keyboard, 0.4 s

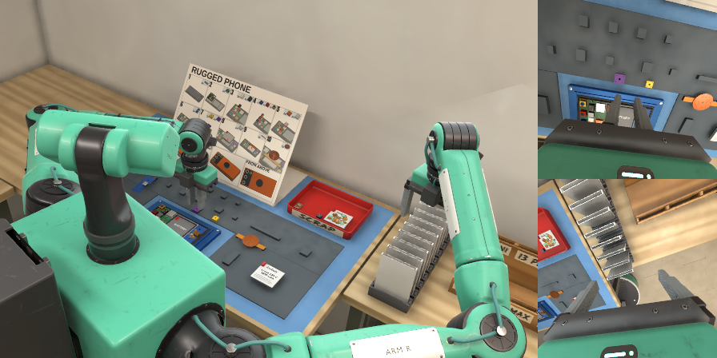R 375 759 881, 0 100 0, 72 0 -70, 110. L -151 939 1146, 0 100 0, 83 0 -56, 23. Base. Camera 996, 3 60 80, 100 -5 0

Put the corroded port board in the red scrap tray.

L> d8 f7 s73 x3
